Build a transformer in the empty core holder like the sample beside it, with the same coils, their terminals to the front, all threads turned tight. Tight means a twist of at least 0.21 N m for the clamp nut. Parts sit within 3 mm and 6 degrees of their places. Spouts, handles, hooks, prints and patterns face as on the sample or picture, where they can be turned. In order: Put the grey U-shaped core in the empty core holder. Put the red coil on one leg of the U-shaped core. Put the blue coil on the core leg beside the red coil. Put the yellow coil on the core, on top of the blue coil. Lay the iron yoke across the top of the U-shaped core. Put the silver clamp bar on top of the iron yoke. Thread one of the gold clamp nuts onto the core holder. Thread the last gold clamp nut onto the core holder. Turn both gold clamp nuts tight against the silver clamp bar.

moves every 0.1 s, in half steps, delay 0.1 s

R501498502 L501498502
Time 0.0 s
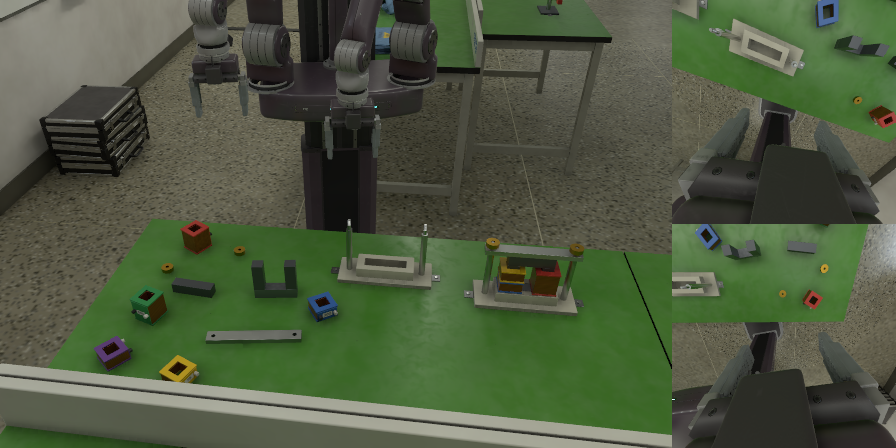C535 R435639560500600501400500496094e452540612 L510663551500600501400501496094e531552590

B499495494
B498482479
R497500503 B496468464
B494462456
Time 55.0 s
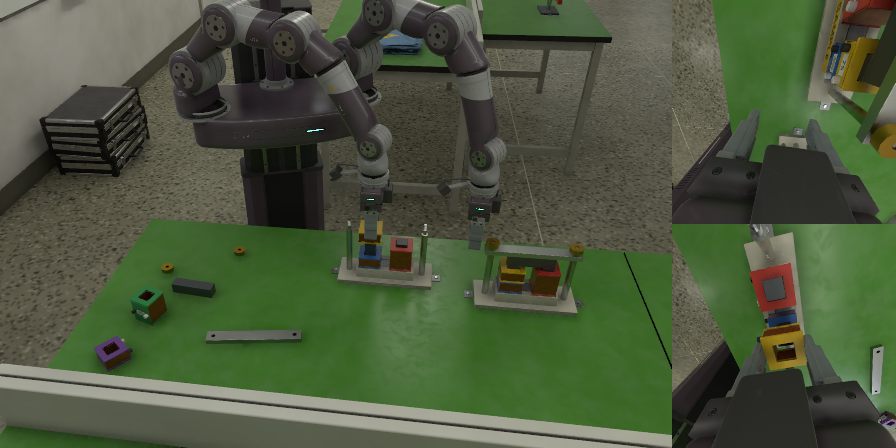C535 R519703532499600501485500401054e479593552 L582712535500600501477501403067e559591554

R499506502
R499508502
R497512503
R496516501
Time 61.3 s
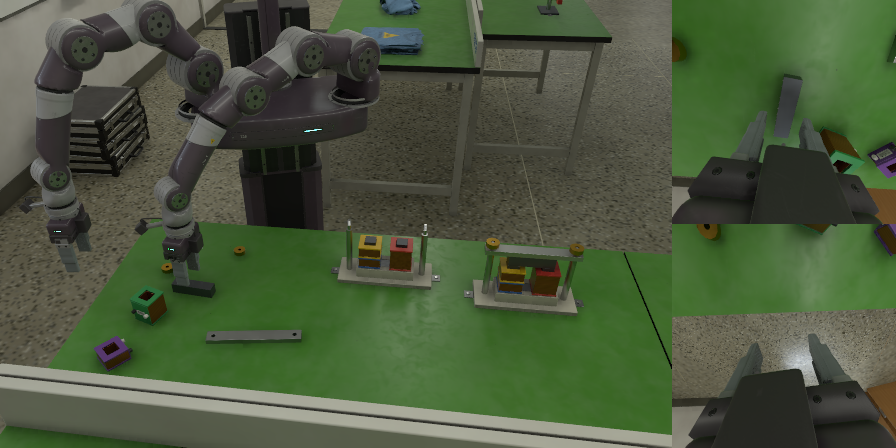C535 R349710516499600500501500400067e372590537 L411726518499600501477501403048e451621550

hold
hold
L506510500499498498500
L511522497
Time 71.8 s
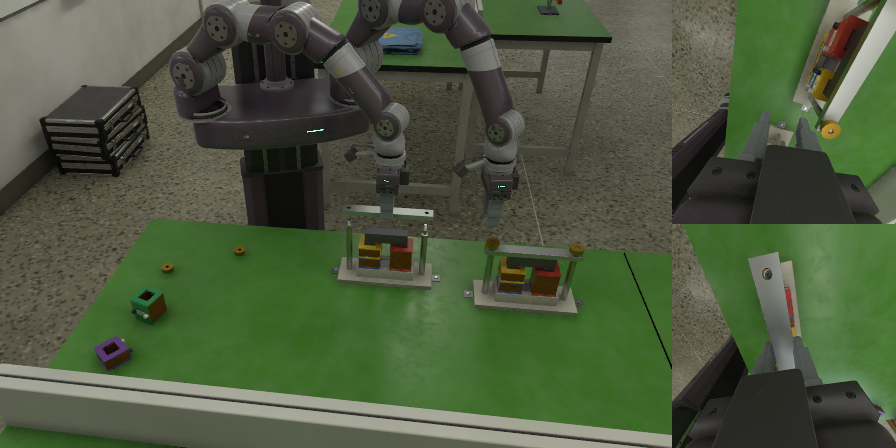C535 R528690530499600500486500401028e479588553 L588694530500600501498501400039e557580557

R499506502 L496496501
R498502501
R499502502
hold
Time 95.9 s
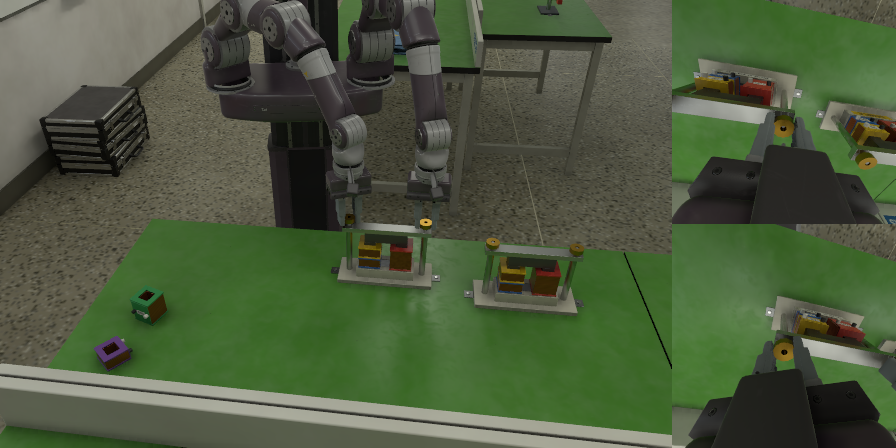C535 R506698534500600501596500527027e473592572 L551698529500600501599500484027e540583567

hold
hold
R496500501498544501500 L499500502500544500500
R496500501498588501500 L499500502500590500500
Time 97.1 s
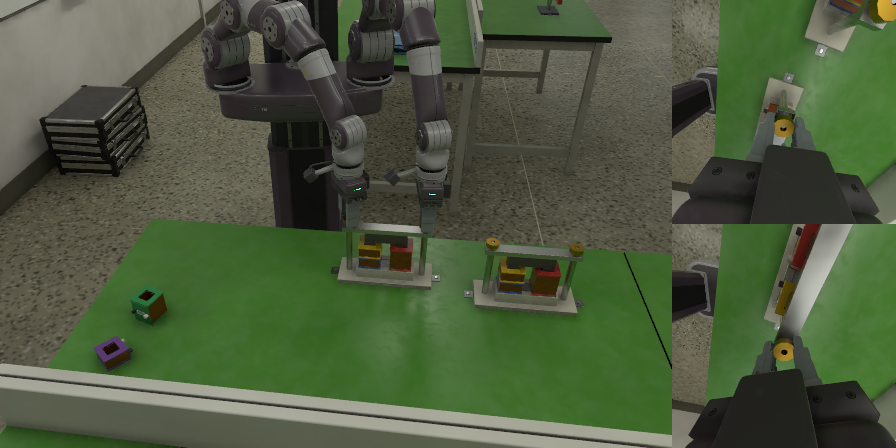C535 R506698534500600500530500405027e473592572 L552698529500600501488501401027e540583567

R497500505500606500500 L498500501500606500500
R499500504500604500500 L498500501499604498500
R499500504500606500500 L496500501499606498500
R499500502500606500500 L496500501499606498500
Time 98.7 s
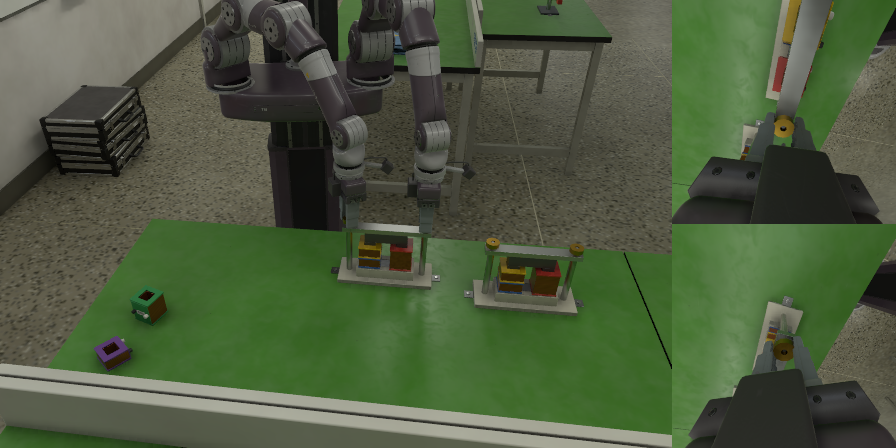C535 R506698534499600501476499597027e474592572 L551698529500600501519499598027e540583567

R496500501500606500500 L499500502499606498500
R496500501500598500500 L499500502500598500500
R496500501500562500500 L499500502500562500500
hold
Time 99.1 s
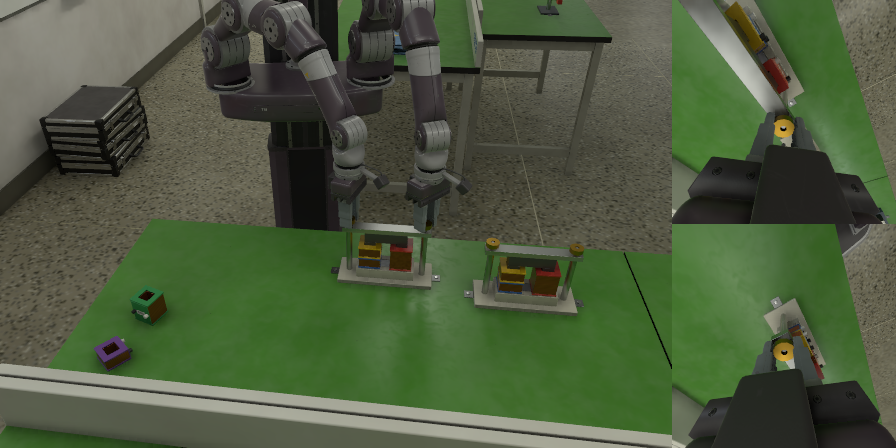C535 R506698534499600501551499586027e474592571 L551698529500600501582500557027e540583567

R496500501500504500500
hold
hold
R496500501500498500510 L499500502500500500510
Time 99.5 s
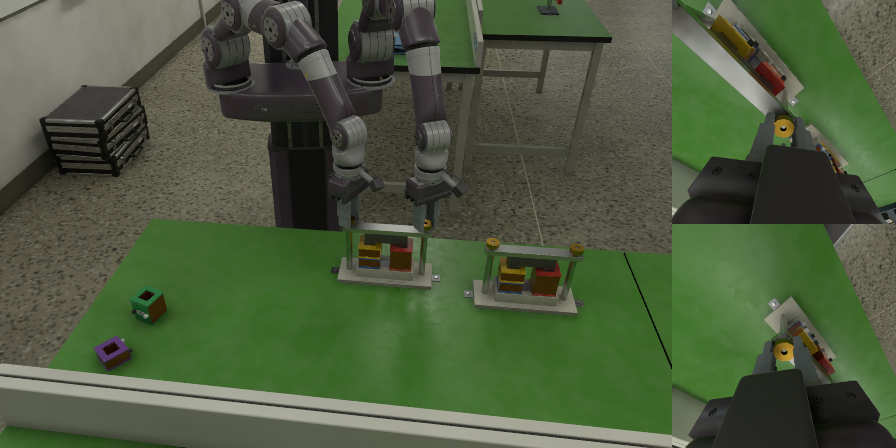C535 R506698534500600501559500580027e474592571 L551698529500600501587500549027e540583567

hold
hold
hold
R499496502498492501500 L497496503500492500500
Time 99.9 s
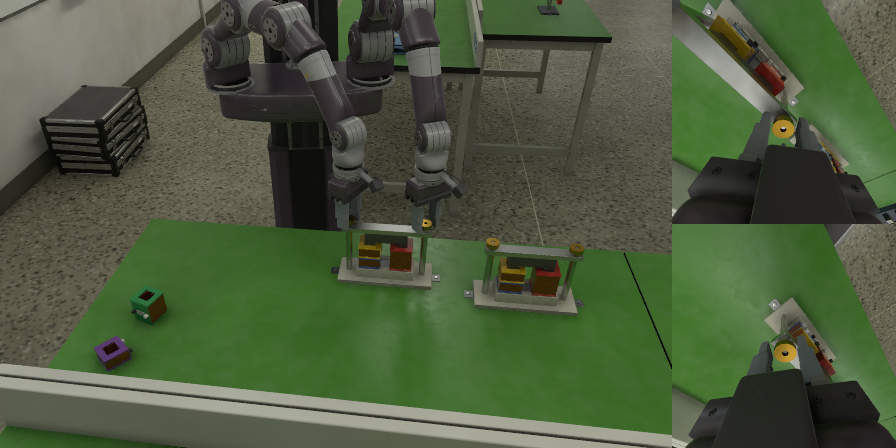C535 R506698534499600501559499581037e474592571 L551699529500600501587500548037e540583567

R499496502500454500500 L497498503500454500500
R499498502500412500500 L498498501500412500500
R498498501500394500500 L498498501500392500500
R498498501500390500500 L498498501499390498500
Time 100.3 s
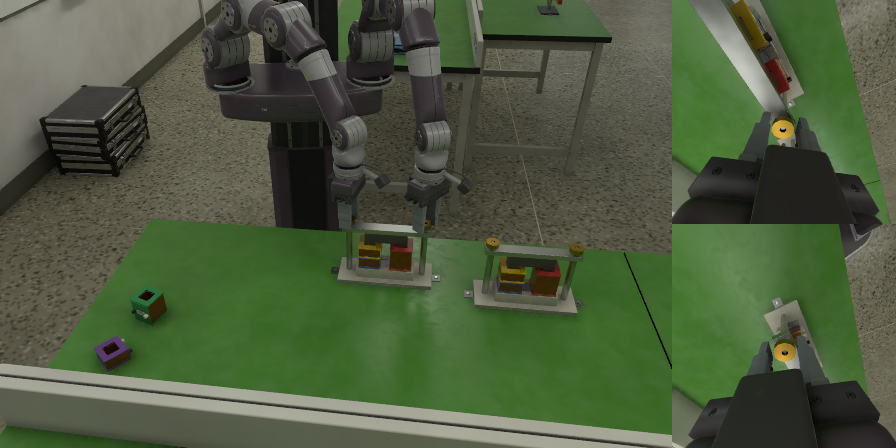C535 R506698534499600501528500596037e474592572 L551699529499600501566500575037e540583567

R498498501500390500500 L499498502499392498500
R497498503500390500500 L499496502500390500500
R497498503500392500500 L499496502500390500500
R499498502500390500500 L498498501500390500500
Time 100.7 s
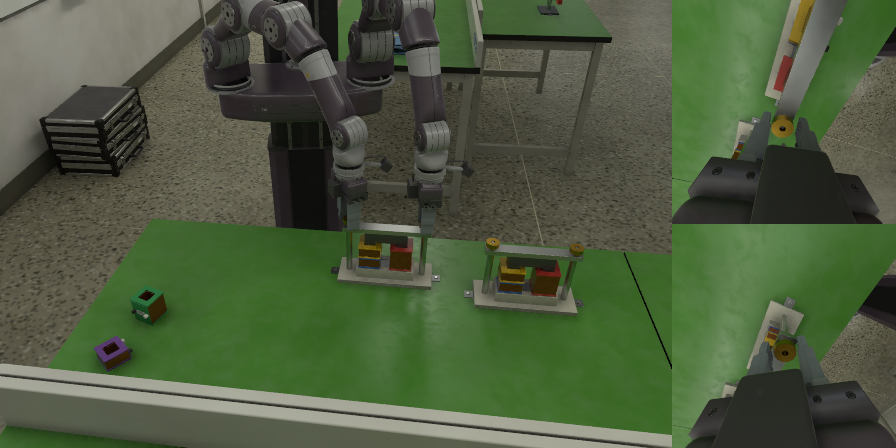C535 R506698534499600500448499585037e474592572 L551699529500600501488499599037e540583567

R499498502502390499500 L496498501500392500500
R499498502502390499500 L499498502500390500500
R496498501500390500500 L499498502500390500500
R496498501500390500500 L499498502500390500500
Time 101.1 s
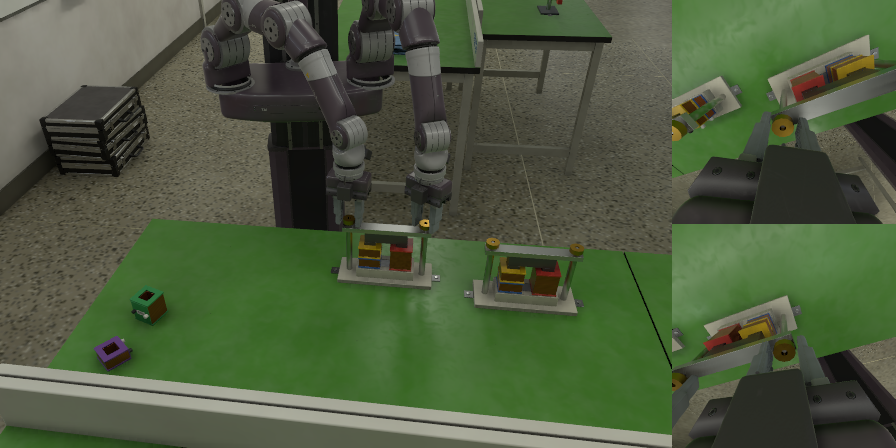C535 R506698534499600501402499518037e474592572 L551698529500600501418500558037e540583567

R497498503500390500500 L498498501498390501500
R499498502500390500500 L498498501498390501500
R499498502500390500500 L497498503500388500500
R499498502500390500500e497508503 L497498503500388500500e499502496
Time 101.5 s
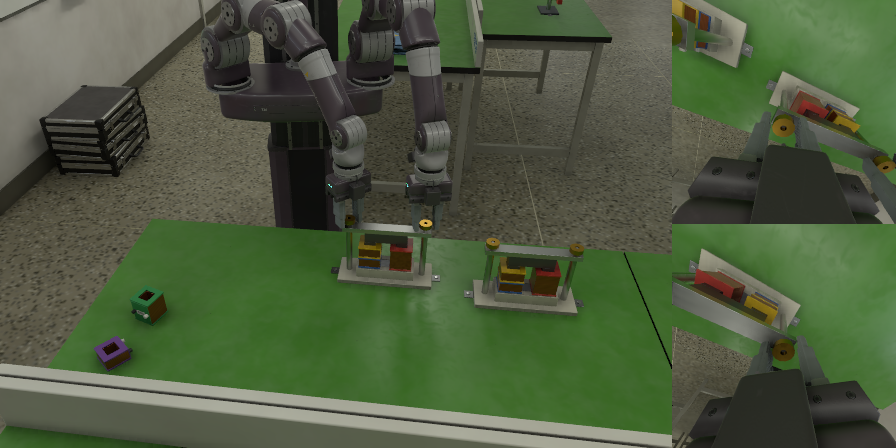C535 R506698534499600500420500439037e474592572 L551699529500600500402500479037e540583567

R497498503500390500500 L498498501500392500500
R497498503500390500500 L498496501500392500500
R498498501500390500500 L499496502498390501500
R498498501500390500500 L499498502498390501500
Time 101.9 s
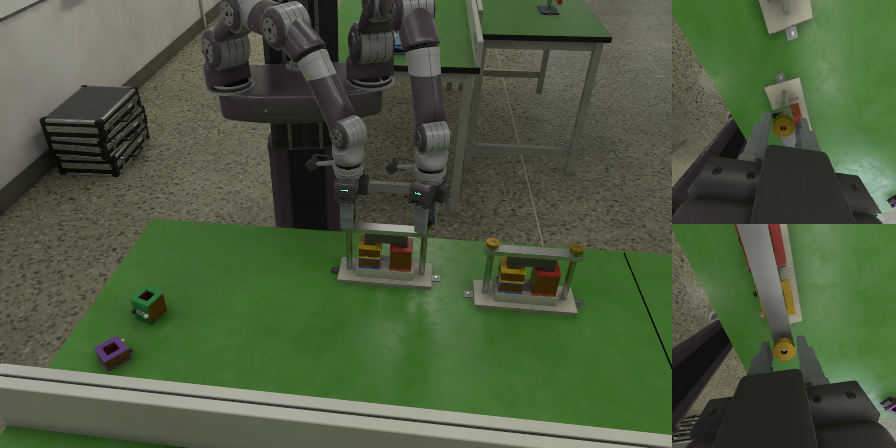C535 R506698534499600501492501400037e473592572 L551699529500600501451501413037e540583566

R499498502500390500500 L498498501500390500500
R497498503500390500500 L498498501500390500500
R497498503500390500500 L498498501500390500500
R498498501499392498500 L499496502498390501500
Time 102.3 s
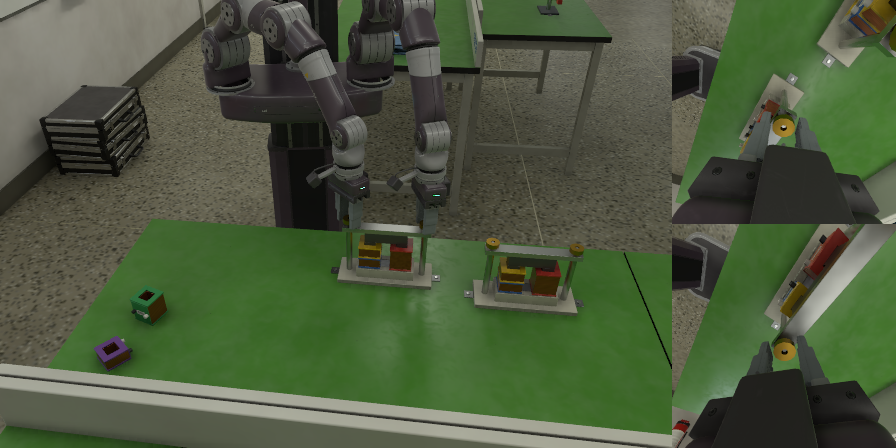C535 R506698534499600501569501428037e473592572 L551699529500600501532501405037e540583566

R499498502499390498500 L499496502498390501500
R497498503500398500500 L497498503500400500500
R499498502500436500500 L497498503500436500500
R498498501 L498498501
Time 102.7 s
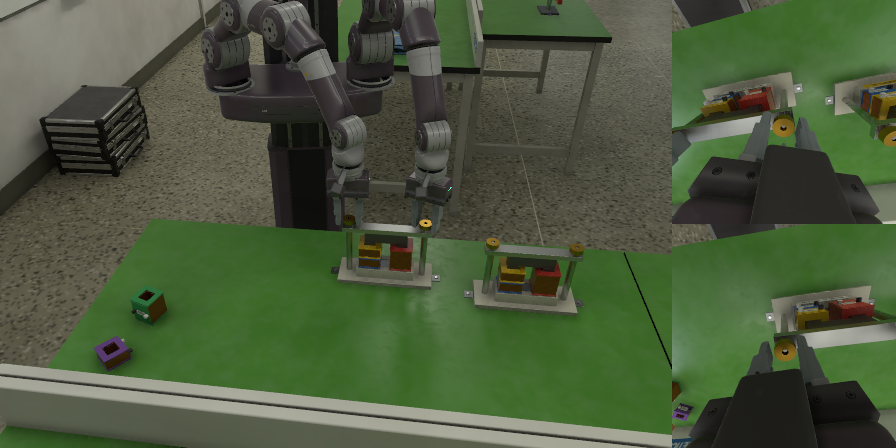C535 R506698534499600501600501500037e473592572 L551698529500600501591501458037e540583566

hold
R497498503500500500482 L499498502500500500482
R499498502
hold
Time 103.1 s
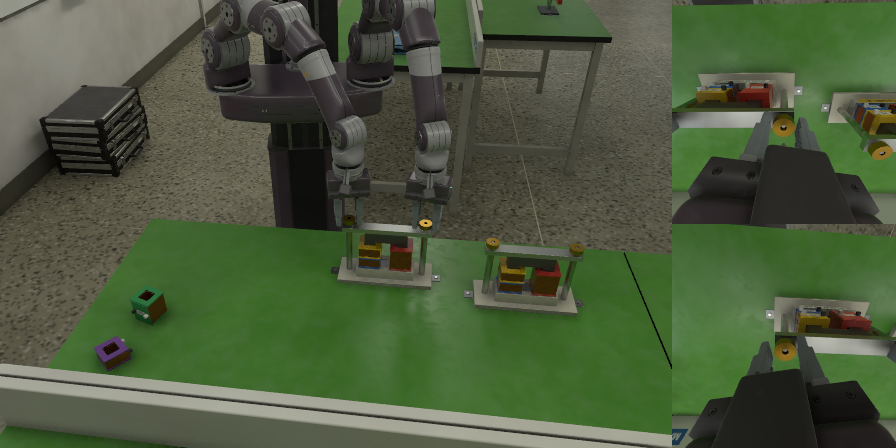C535 R506698534499600501599501510033e473592572 L551698529500600501595501468027e540583566

hold
R496498501500508500500 L499498502500508500500
R496498501500548500500 L499498502500548500500
R496498501500588500500 L499498502499588498500
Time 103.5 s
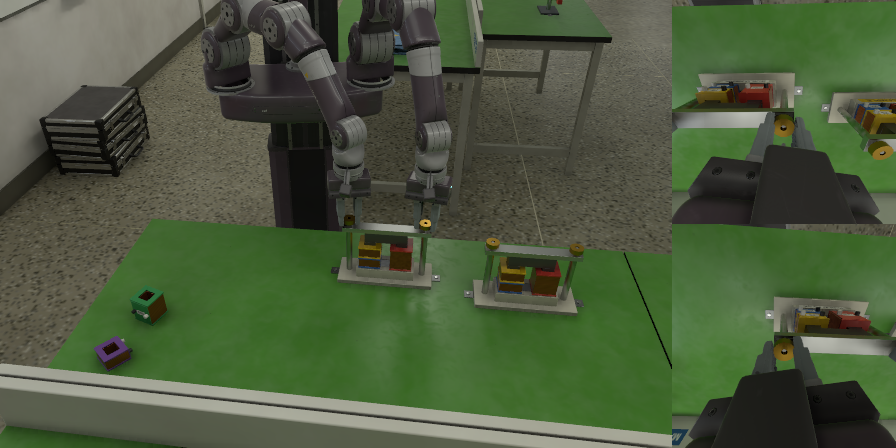C535 R506698534500600501600500508027e473592572 L551699529499600501594501465027e540583566

R496498501500606500500 L499498502499606498500
R496498501500610500500 L499498502500610500500
R496498501501612502500 L499498502500610500500
R496498501501612502500 L499498502499610498500
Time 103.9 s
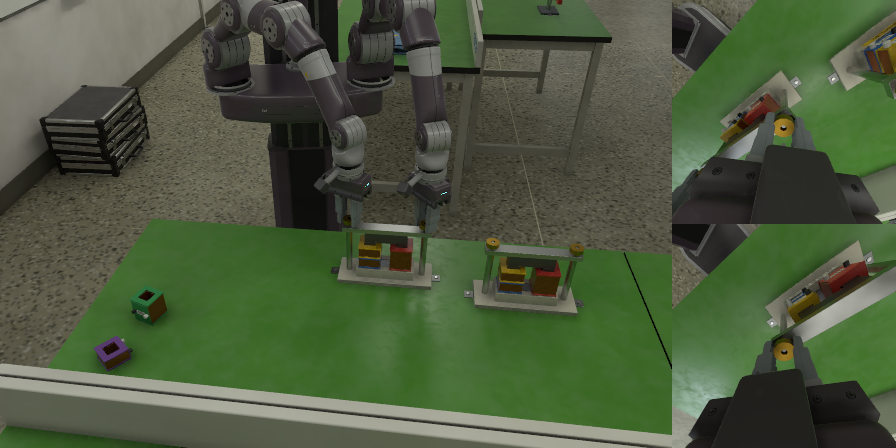C535 R506698534500600501580501439027e473592572 L551699529499600501546501411027e540583566

R496498501500612500500 L499498502499610498500
R496498501500612500500 L499498502499610498500
R496498501500612500500 L499498502500610500500
R496498501500612500500 L499498502500610500500
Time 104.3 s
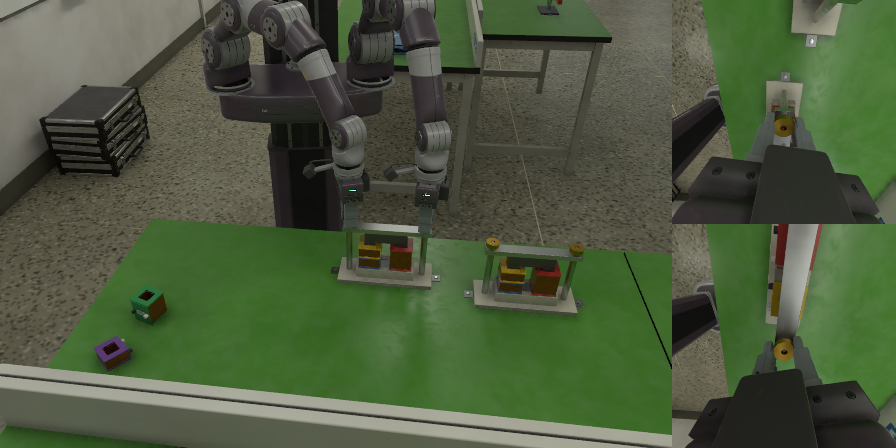C535 R506698534500600501508501400027e473592572 L551699529500600501465501406027e540583566

R496498501500612500500 L499498502499612498500
R496498501500612500500 L499498502499610498500
R496498501500610500500 L499498502500610500500
R496498501500612500500 L499498502500612500500
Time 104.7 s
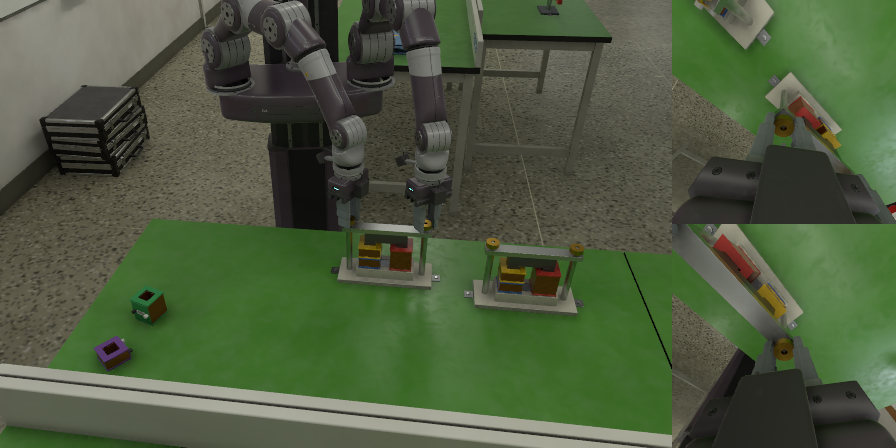C535 R506698534500600500431500427027e473592572 L551699529500600501407500463027e540583566

R496498501500612500500 L499498502499610498500
R496498501500612500500 L499498502499610498500
R496498501500612500500 L499498502499612498500
R496498501500612500500 L499498502499610498500
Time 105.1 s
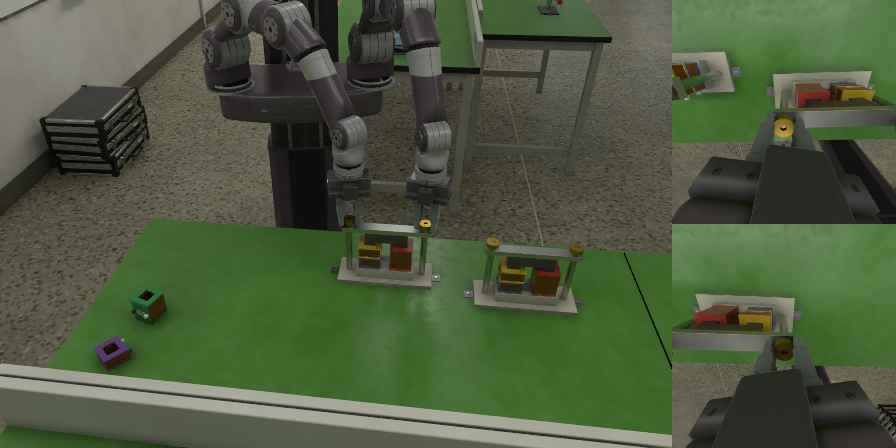C535 R506698534499600500400499502027e473592572 L551699529499600501411499545027e540583566

R496498501500612500500 L499498502499610498500
R496498501500610500500 L499498502498610499500
R496498501500612500500 L499498502498610499500
R496498501500612500500 L499498502499610498500
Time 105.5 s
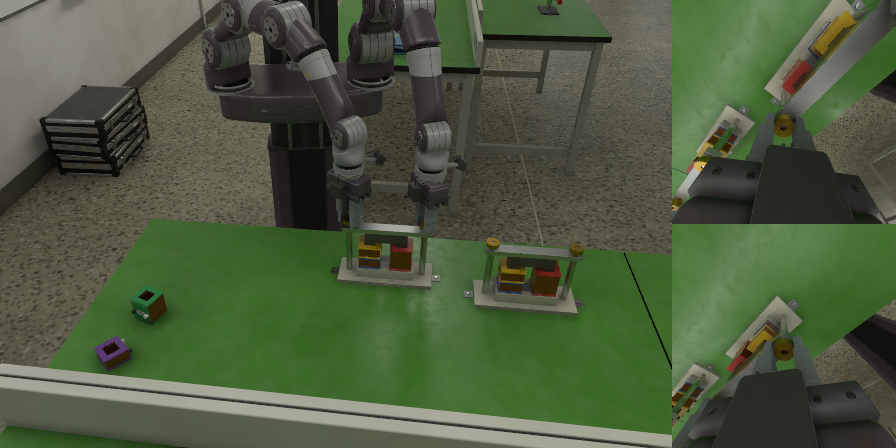C535 R506698534499600501435499576027e474592572 L551699529499600501474499596027e540583566

R496498501500610500500 L499498502499610498500
R494498502500612500500 L499498502499610498500
R494498502500612500500 L499498502499610498500
R494498502500604500500 L499498502500602500500
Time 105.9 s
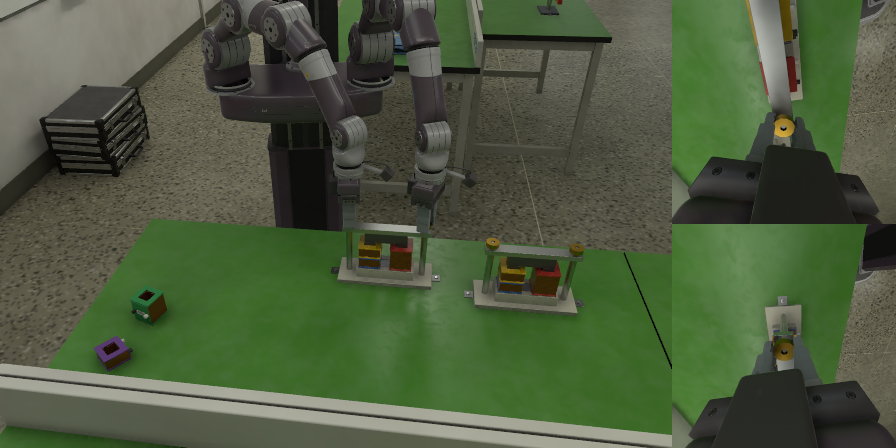C535 R506698534499600501513499599027e474592572 L551699529500600501554500584027e540583566

R494498502500566500500 L499498502500564500500
R496498501500524500500
L499498502499504498500
hold
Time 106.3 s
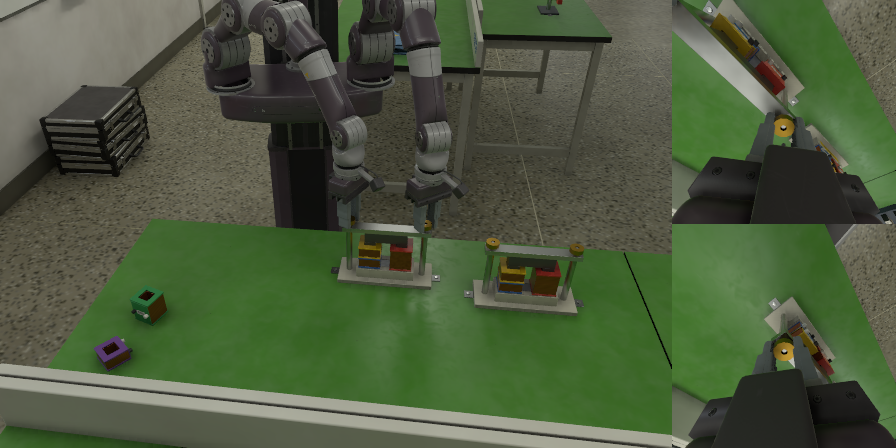C535 R506698534499600501558500581027e474592572 L551699529499600501587500549027e540583566

hold
R494498502500500500510 L499498502500500500510
hold
hold
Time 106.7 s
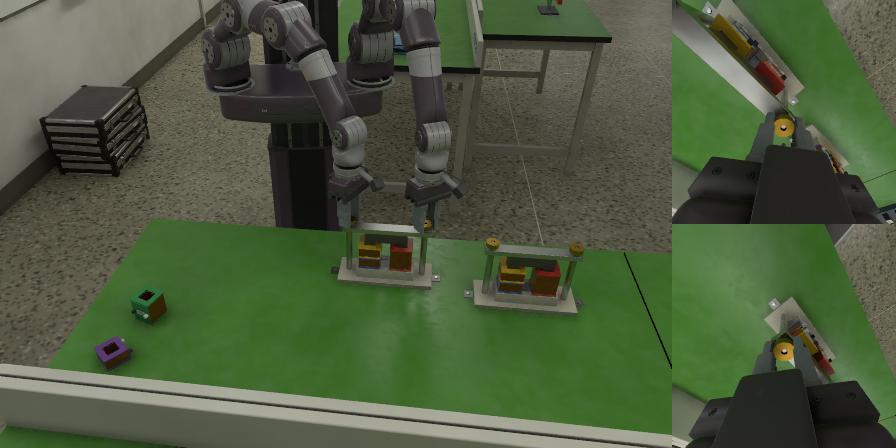C535 R506698534499600501558500581036e473592572 L551699529499600501587500548035e540583566

R499498502
R499498502500494500500 L498496501500492500500
R499498502500454500500 L498496501500452500500
R499498502500412500500 L497498503500412500500
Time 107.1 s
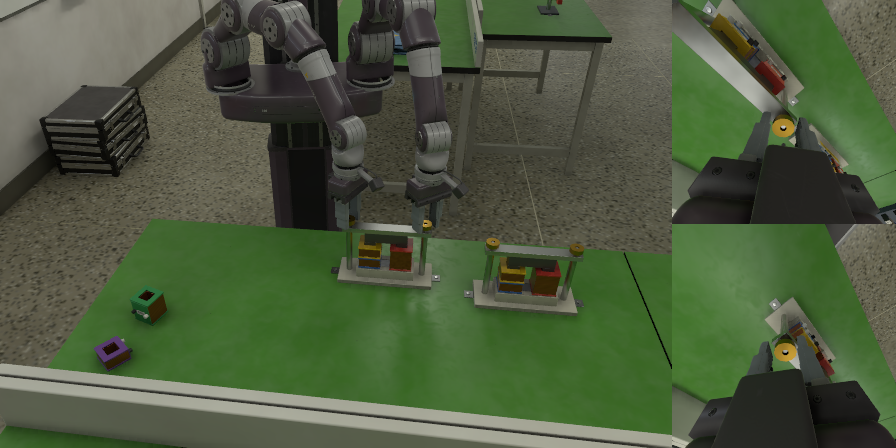C535 R506698534499600501557500582037e473592572 L551699529499600501586500551037e540583566

R499498502500394500500 L497498503500394500500
R499498502500390500500 L498498501499390498500
R497498503500390500500 L498498501499388498500
R497498503500390500500 L497498503500390500500
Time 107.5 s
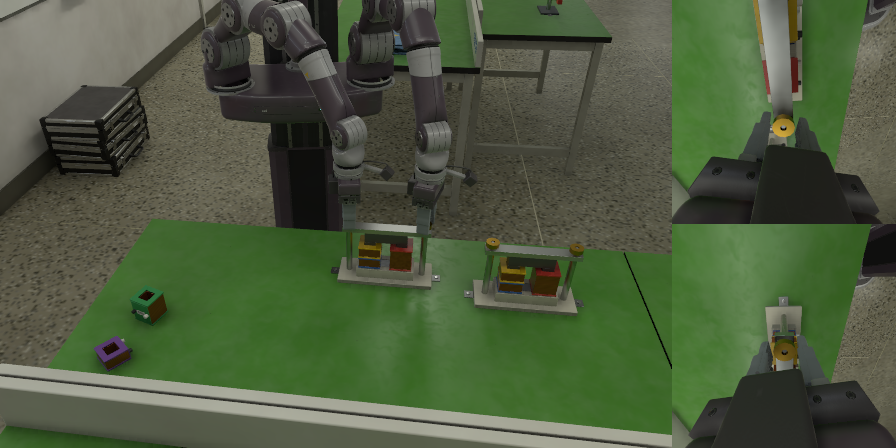C535 R506698534499600501486499599037e474592572 L551699528500600501529499596037e540583566

R498498501500390500500 L499498502500390500500
R498498501500392500500 L499498502500392500500
R499498502500390500500 L499498502500392500500
R497498503502390499500 L499496502500390500500
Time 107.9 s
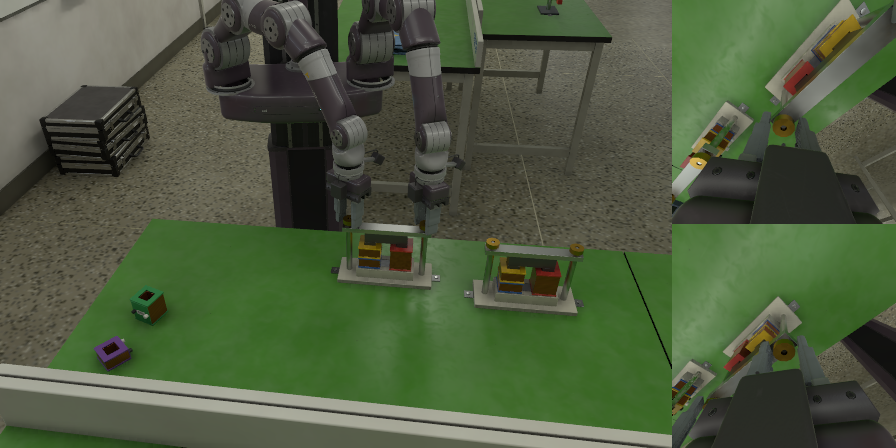C535 R506698534499600500418499557037e474592572 L551699529500600501449499586037e540583566

R497498503502390499500 L498496501498390501500
R498498501500390500500 L496498501498390501500
R498498501500390500500 L497498503500390500500
R499498502500390500500 L499498502501390502500
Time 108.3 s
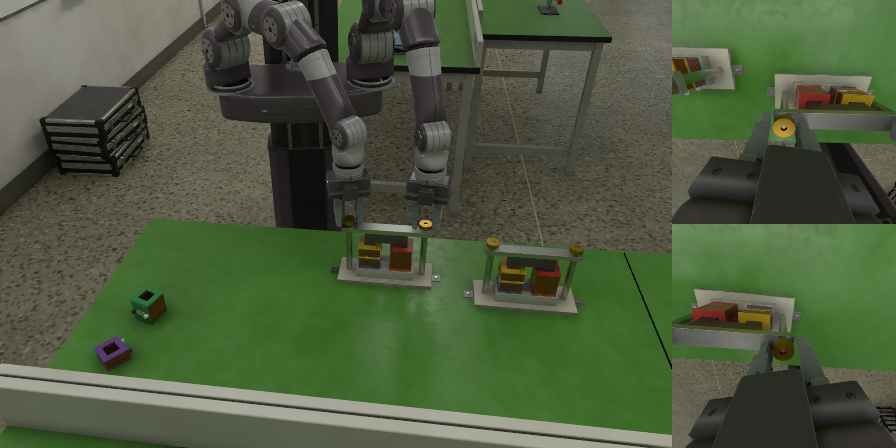C535 R506698534499600501403499476037e474592572 L551699528500600500402500519037e540583566

R499498502500390500500 L499498502501390502500
R499498502500392500500 L499498502500390500500
R498498501500390500500 L498498501500390500500
R496498501500390500500 L496498501500390500500
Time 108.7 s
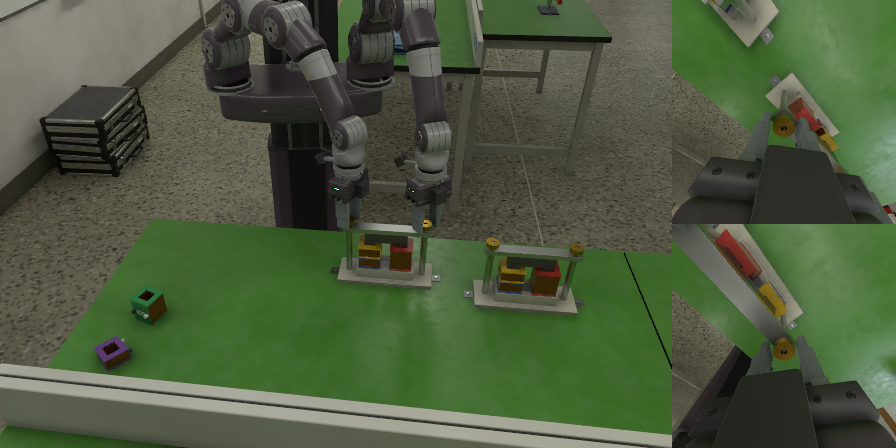C535 R506698534499600501452500412037e474592572 L551699529500600501420500440037e540583566

R497498503499390498500 L497498503500390500500
R499498502499390498500 L499498502500390500500
R498498501500392500500 L499496502500392500500
R498498501500390500500 L499496502500390500500
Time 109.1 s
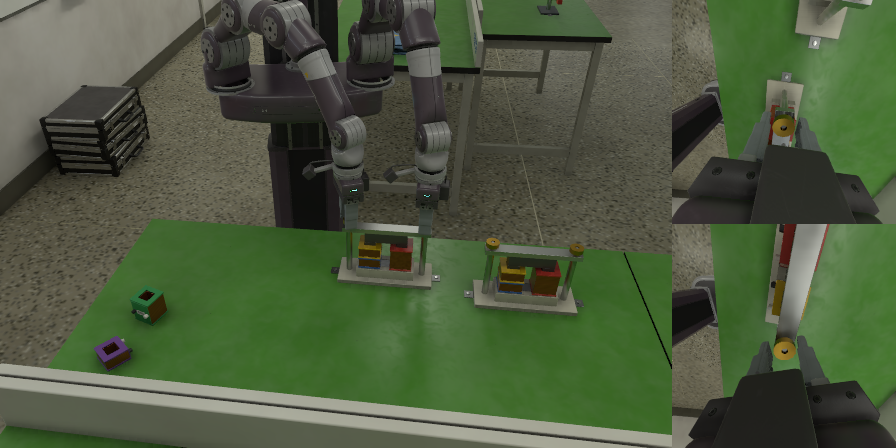C535 R506698534500600501533501406037e473592572 L551699529500600501491501400037e540583566

R499498502500390500500 L498498501498390501500
R499498502500390500500 L496498501498390501500
R499498502500388500500 L497498503500388500500
R498498501499398498500 L499498502500398500500
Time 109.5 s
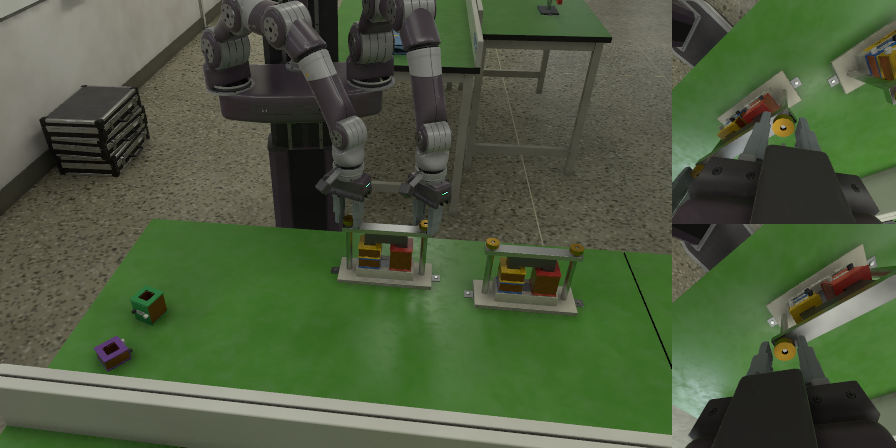C535 R506698534499600501592501461037e474592571 L551699528499600500568501426037e540583566

R496498501499436498500 L498498501500436500500
R497498503
hold
R499498502500500500482 L499498502500500500482
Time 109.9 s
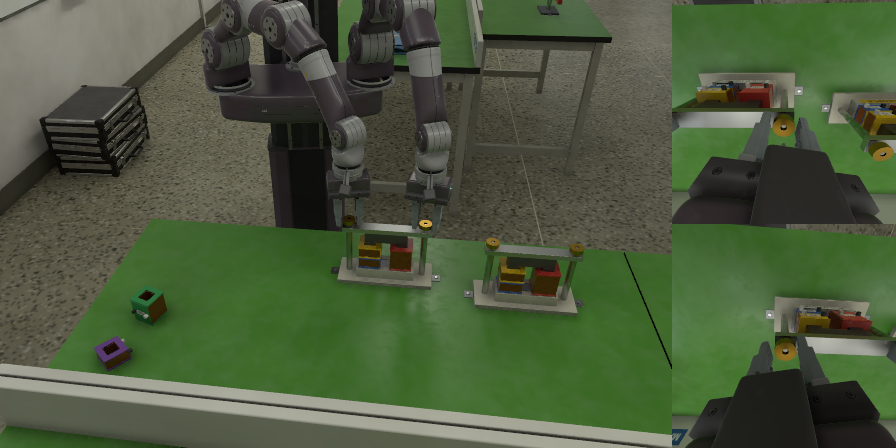C535 R506698534500600501599500510037e473592571 L551699528499600501595501468037e540583566

hold
hold
L499496502499502498500
R496498501500508500500 L499496502499508498500
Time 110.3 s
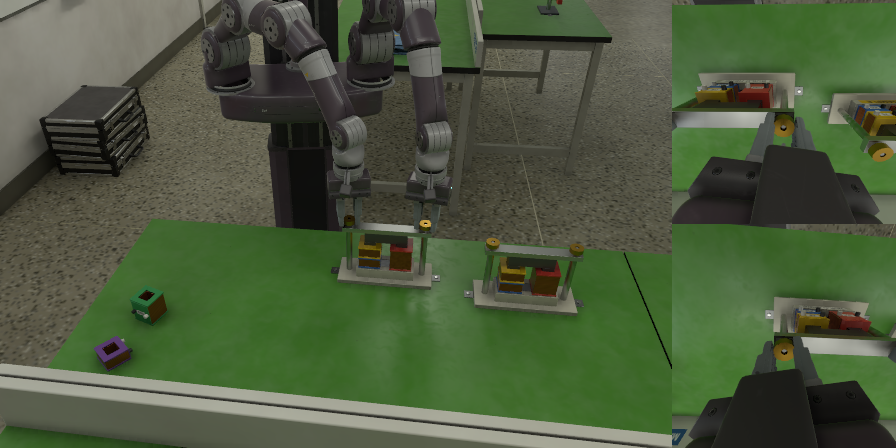C535 R506698534500600501599500510027e474592571 L551699529499600501595501468027e540583566

R496498501500548500500 L499498502500546500500
R496498501500588500500 L499498502500588500500
R496498501500608500500 L499498502499608498500
R496498501500612500500 L499498502499612498500
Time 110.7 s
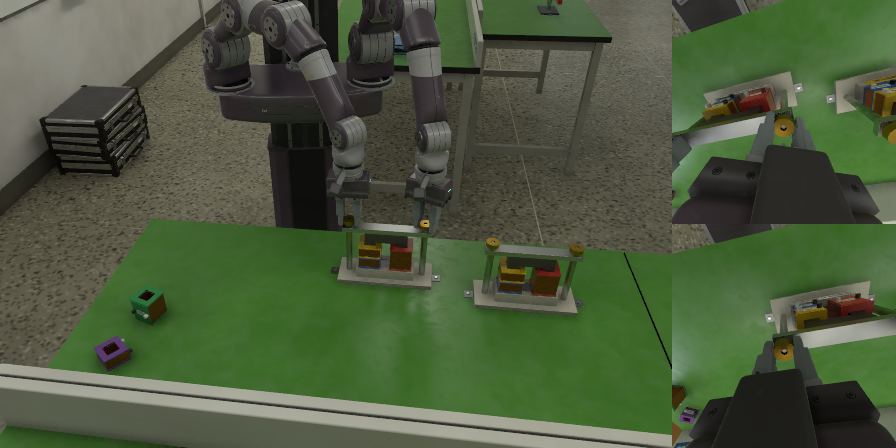C535 R506698534500600501597500477027e474592571 L551699529499600501578501438027e540583566

R496498501500612500490 L499498502500612500500
R496498501500610500500 L499498502500610500500
R496498501501610502500 L499498502499608498500
R496498501501612502500 L499498502500608500500
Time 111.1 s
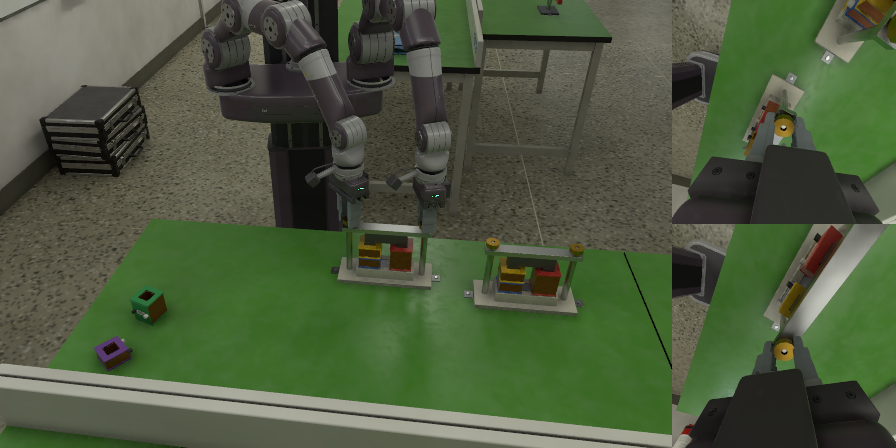C535 R506698534500600501548500412027e474592571 L551699529499600501505501400027e540583566

R496498501500612500500 L499498502500610500500
R496498501500612500500 L499498502498610501500
R496498501500612500500 L499498502500610500500
R496498501500612500500 L499498502499610498500
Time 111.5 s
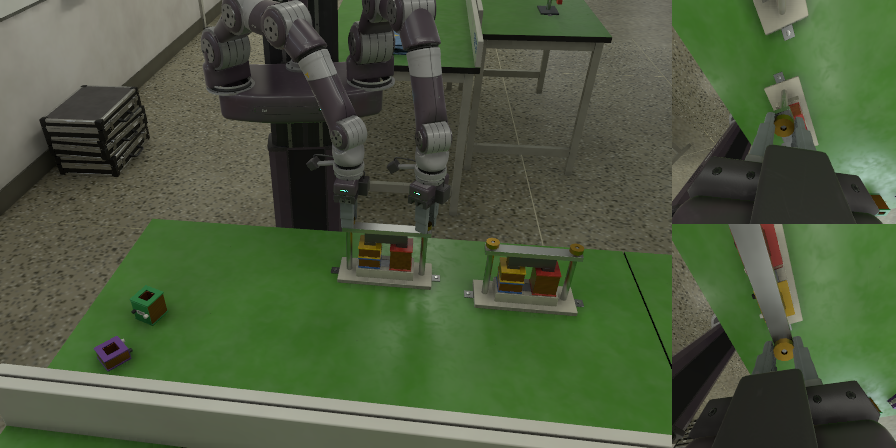C535 R506698534499600501467500406027e474592571 L551699529499600501430500429027e540583566

R496498501500612500500 L499498502499610498500
R496498501500610500500 L499498502499610498500
R496498501500612500500 L499498502499610498500
R496498501500612500500 L499498502499608498500
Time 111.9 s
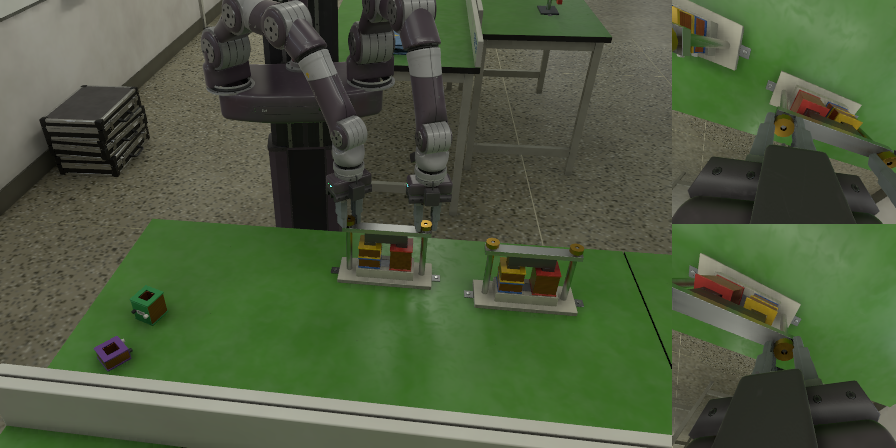C535 R506698534499600500408500462027e474592571 L551699529499600501400499505027e540583566

R496498501500612500500 L499498502499610498500
R496498501500612500500 L499498502499612498490
R496498501500612500500 L499498502499612498500
R496498501500612500500 L499498502498610501500
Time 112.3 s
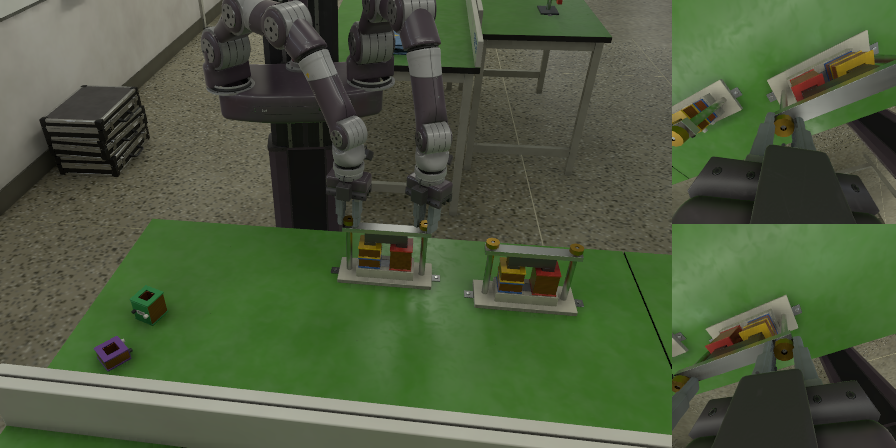C535 R506698534499600501409499542027e474592571 L551699529499600501436499577027e540583566

R496498501500612500500 L499498502498610501500
R496498501500612500500 L499498502499610498500
R496498501500612500500 L499498502499610498500
R496498501500610500500 L499498502498610499500
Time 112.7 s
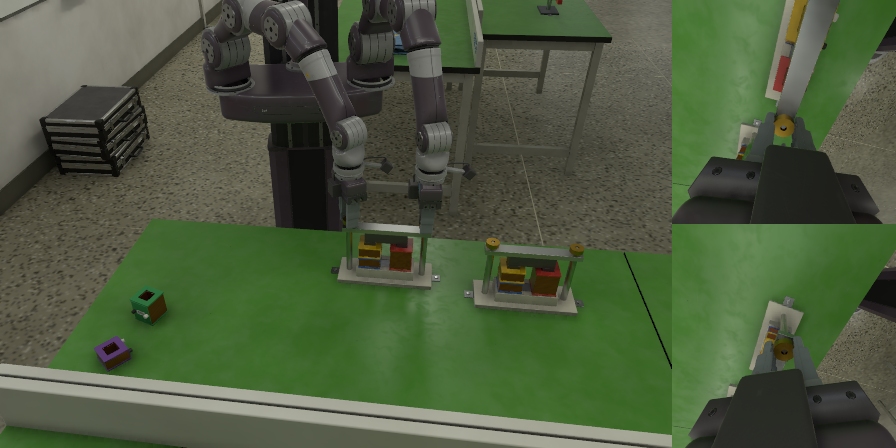C535 R506698534499600501471499596027e474592571 L551699529499600501515499599027e540583566

R496498501500610500500 L499498502498610499500
R496498501500604500500 L499498502500602500500
R496498501500566500500 L499498502500562500500
R496498501500524500500 L499496502500522500500
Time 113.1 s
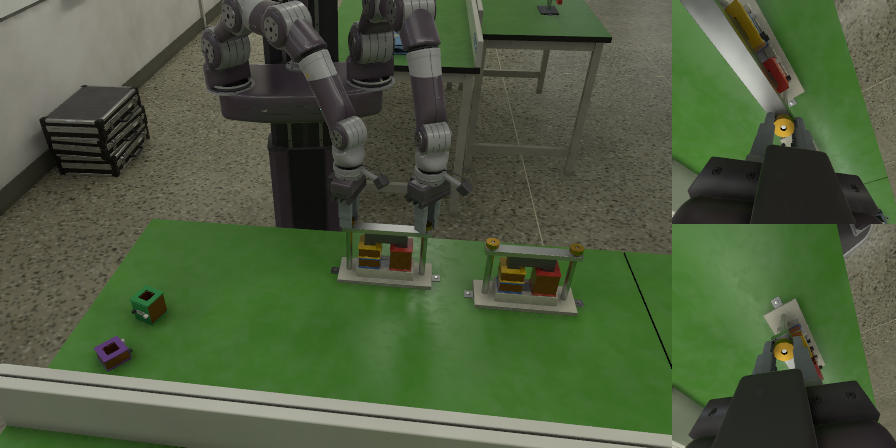C535 R506698534499600501550500587027e474592571 L551699529500600501582500557027e540583566

hold
hold
R496498501500500500510 L499496502500498500510
hold
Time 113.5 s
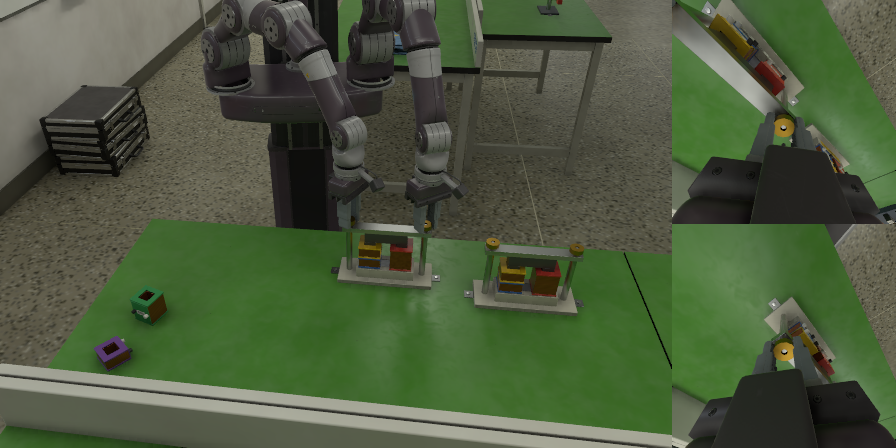C535 R506698534499600501558500581027e474592571 L551699529500600501588500548027e540583566

hold
L496498501
R497498503500494500500 L496498501500492500500
R497498503500454500500 L498498501500454500500
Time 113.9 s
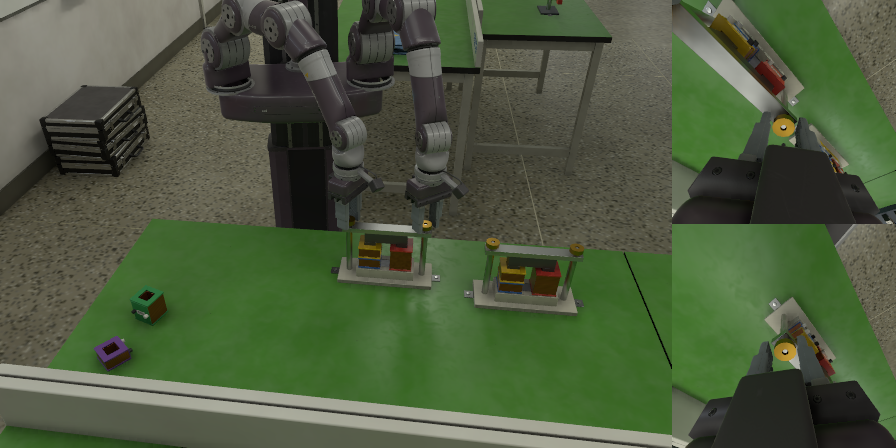C535 R506698534499600501558500582037e474592571 L551699529499600501587500550037e540583566

R499498502500412500500 L499498502500412500500
R499498502500394500500 L499498502500392500500
R499498502500390500500 L499498502499390498500
R499498502499390498500 L499498502499392498500
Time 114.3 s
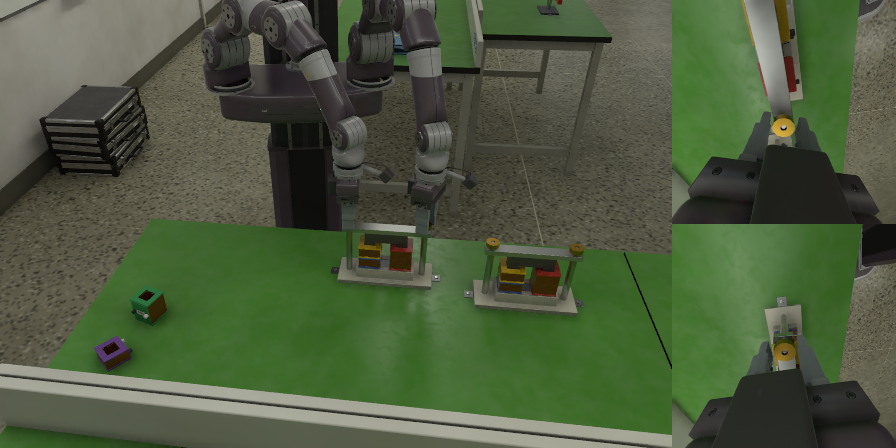C535 R506698534499600501497499600037e474592571 L551699529499600501539499592037e540583566

R496498501499390498500 L496498501500390500500
R496498501500390500500 L496498501500390500500
R499498502500390500500 L499498502500390500500
R499498502500390500500 L499498502500390500500
